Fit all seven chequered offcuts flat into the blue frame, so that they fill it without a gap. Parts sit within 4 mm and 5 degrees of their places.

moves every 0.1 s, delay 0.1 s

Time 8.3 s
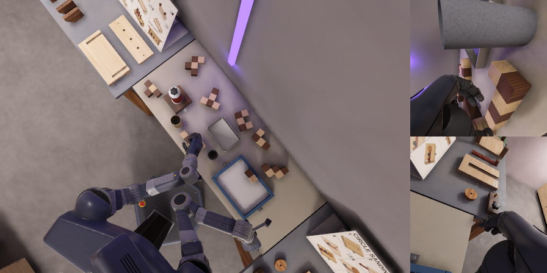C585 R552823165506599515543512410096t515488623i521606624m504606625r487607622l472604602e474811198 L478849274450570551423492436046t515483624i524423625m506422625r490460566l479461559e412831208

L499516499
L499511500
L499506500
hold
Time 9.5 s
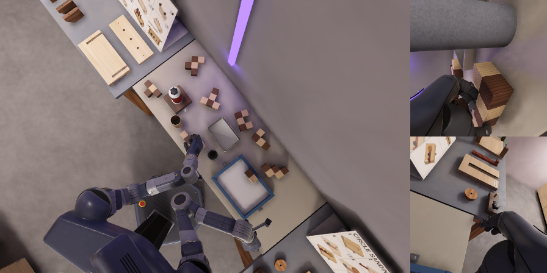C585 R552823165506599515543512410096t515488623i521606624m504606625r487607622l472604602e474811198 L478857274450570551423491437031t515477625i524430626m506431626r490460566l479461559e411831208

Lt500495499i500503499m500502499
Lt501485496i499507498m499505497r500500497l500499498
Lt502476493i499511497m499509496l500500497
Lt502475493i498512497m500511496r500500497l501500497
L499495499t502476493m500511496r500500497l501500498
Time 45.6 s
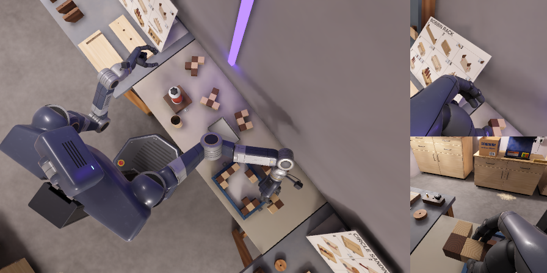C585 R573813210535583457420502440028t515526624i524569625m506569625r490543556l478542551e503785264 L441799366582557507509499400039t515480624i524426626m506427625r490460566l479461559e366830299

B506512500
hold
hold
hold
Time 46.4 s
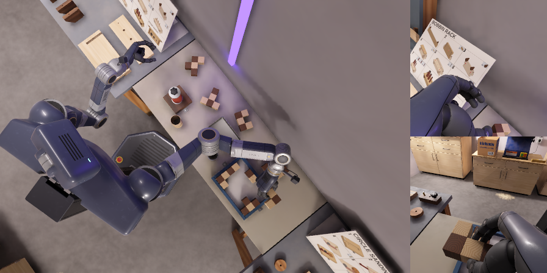C585 R572813212534584457420502440028t515526624i524569625m506569625r490543556l478542551e502785267 L440798368582557507509500400039t515480624i524426626m506427625r490460566l479461559e365830302

hold
hold
R498511500
R497525500
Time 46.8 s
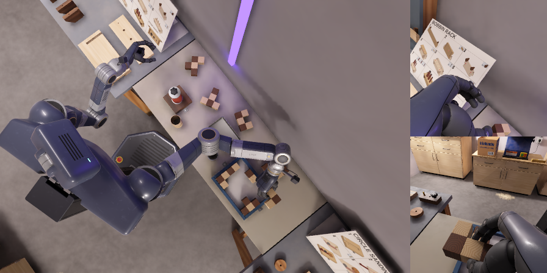C585 R572814212535584457420502440028t515526624i524569625m506569625r490543556l478542551e502785267 L440798368582557507509500400039t515480624i524426626m506427625r490460566l479461559e365830302

R496537500
R497544500
R497544500
R497540500
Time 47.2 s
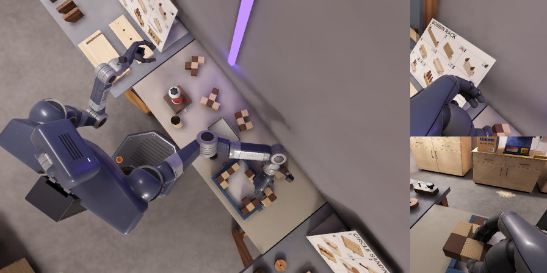C585 R571833213534583457420502440028t515526624i524568625m506569625r490543556l478542551e499793264 L440798368582557507509500400039t515480624i524426626m506427625r490460566l479461559e365830302

R497531500e500505495
R498521500e503502496
R498510501
R498502500
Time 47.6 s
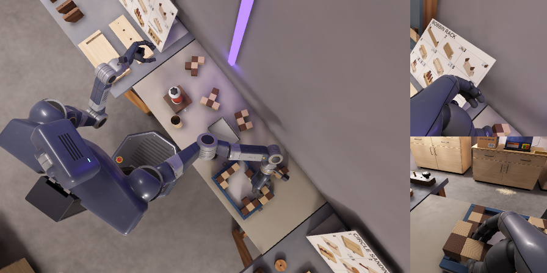C585 R571844213534584457420502440028t515526624i524568625m506569625r490543556l478542551e499796262 L440798368582557507509500400039t515480624i524426626m506427625r490460566l479461559e365830302

hold
hold
hold
hold
R498500500501501500500
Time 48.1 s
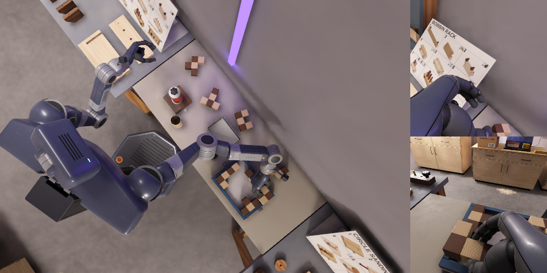C585 R571844213534584457420502440028t515526624i524568625m506569625r490543556l478542551e499796262 L440798368582557507509500400039t515480624i524426626m506427625r490460566l479461559e365830302

R498501500
R498504499501500500500
R497506499
R496507500
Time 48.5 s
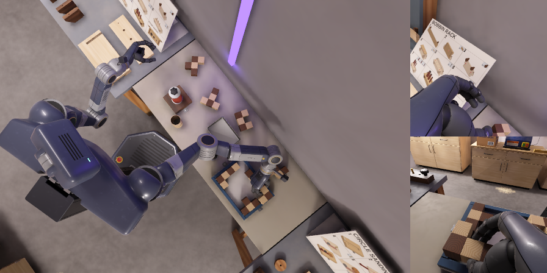C585 R571846213534584458420503440028t515526624i524568625m506569625r490543556l478542551e499796262 L440798368582557507509500400039t515480624i524426626m506427625r490460566l479461559e365830302

R495507501500500499500
R495508500
R496508500
R498508500
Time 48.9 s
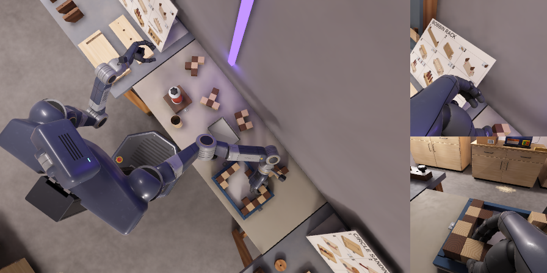C585 R569850213535584458420503440028t515526624i524568625m506569625r490543556l478542551e498798262 L440798368582557507509500400039t515480624i524426626m506427625r490460566l479461559e365830302

R499508500
R499506500
R500503500
hold
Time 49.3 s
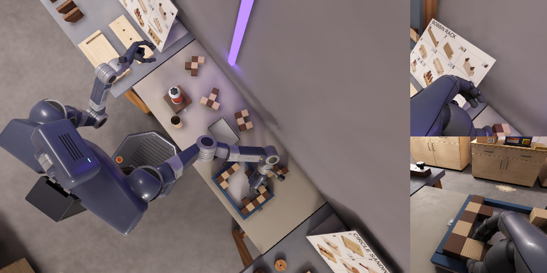C585 R570853213534584458420503441028t515526624i524568625m506569625r490543556l478542551e498798260 L440798368582557507509500400039t515480624i524426626m506427625r490460566l479461559e365830302

R499499500
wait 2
Rt501509498i499494498m500495498
Rt499500500i500499500m500499500
Rt500499500i500502500m500501500
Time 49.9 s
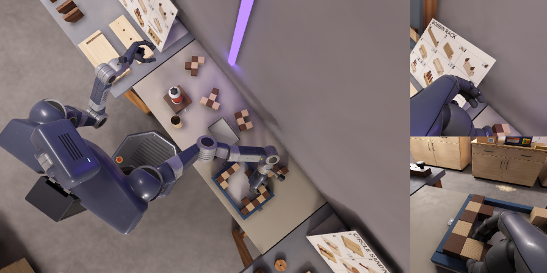C585 R570853213535584458420504441029t515525624i524569625m506570625r490543556l478542551e498798260 L440798368582557507509500400039t515480624i524426626m506427625r490460566l479461559e365830302

Rt500498500i500503500m500503500
Rt500497500i500504500m500504500
Rt500497500
Rt500497500m500501500
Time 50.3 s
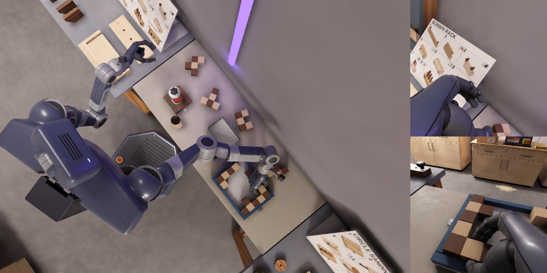C585 R570853213535584458420504440037t515522624i524573625m506574625r490543556l478542551e498798260 L440798368582557507509500400039t515480624i524426626m506427625r490460566l479461559e365830302

Rm500499500
R499493500
R499481500
R498470502501496500500t500496500i500504500m500504500r500500503l500499501
R496465506501488501500r500499504l501498505e483501522
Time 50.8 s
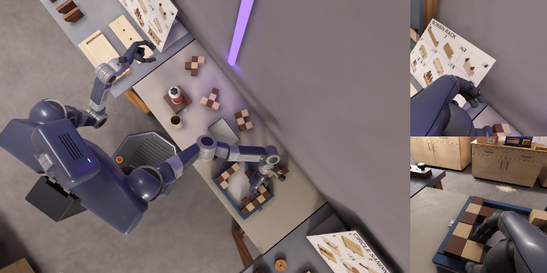C585 R570848213535584459420504440038t515520624i524574625m506573625r490543556l478542551e497798263 L440798368582557507509500400039t515480624i524426626m506427625r490460566l479461559e365830302

R495471511501480502500r500498507l500499504
R494484515502474503500r500499504l501498504
R495495516502471503500r500500503l501499504
R496499516501471503500r500500502l501499504
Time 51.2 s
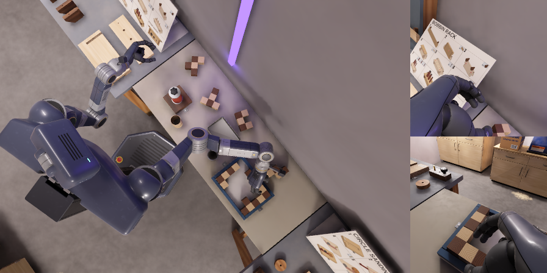C585 R569838218542586471439504421045t515517624i524577625m506577625r490541562l478540555e488801270 L440798369582557507509500400039t515480624i524426626m506427625r490460566l479461559e365830302

R496500516501471504500l500500502
R496500516501470504500r500499501l500500501e472514504
R496500516500470504500r500499501
R496499516500471504500r500499501
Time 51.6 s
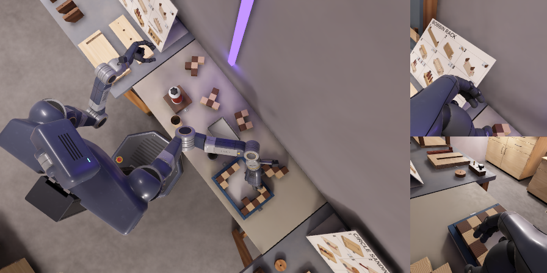C585 R567839227545589496485503401046t515517624i524577625m506577625r490541565l479539559e472810273 L440798368582557507509500400039t515480624i524426626m506427625r490460566l479461559e365830302

R497499516500471504500r500499501
R497500517500470503500r500500501
R497500517499470503500
R498500517498470503500
